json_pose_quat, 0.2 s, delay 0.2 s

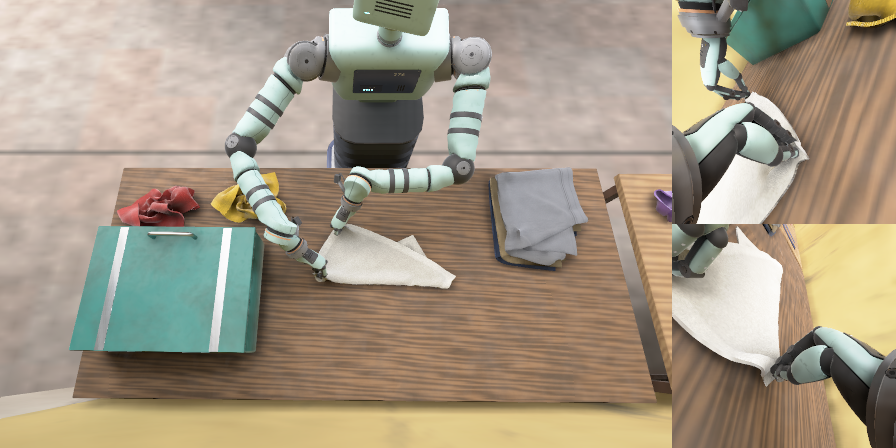R 643 -200 47, 25 0 -97, 43 89 12, 0, tips 11 37 104, 17 36 103, 2 47 106. L 491 -136 15, 0 1 -100, -85 52 0, 0, tips 13 -30 105, 18 -42 105, 4 -41 105. Base. Camera 872 -132 1135, -33 -1 -94, -1 100 -1
{"right": {"position": [0.643, -0.200, 0.047], "rotation": [0.124, 0.227, 0.965, 0.031], "gripper": 0.000, "thumb": [0.011, 0.037, 0.104], "index": [0.017, 0.036, 0.103], "middle": [0.002, 0.047, 0.106]}, "left": {"position": [0.491, -0.136, 0.015], "rotation": [0.003, -0.490, 0.872, 0.002], "gripper": 0.000, "thumb": [0.013, -0.030, 0.105], "index": [0.018, -0.042, 0.105], "middle": [0.004, -0.041, 0.105]}, "base": [0.000, 0.000, 0.000]}

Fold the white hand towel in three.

{"right": {"position": [0.643, -0.200, 0.050], "rotation": [0.123, 0.227, 0.966, 0.031], "thumb": [0.017, 0.070, 0.084], "index": [0.015, 0.020, 0.094], "middle": [0.004, 0.032, 0.098]}, "left": {"position": [0.491, -0.137, 0.026], "thumb": [0.017, -0.066, 0.085], "index": [0.015, -0.020, 0.092], "middle": [0.005, -0.031, 0.099]}}
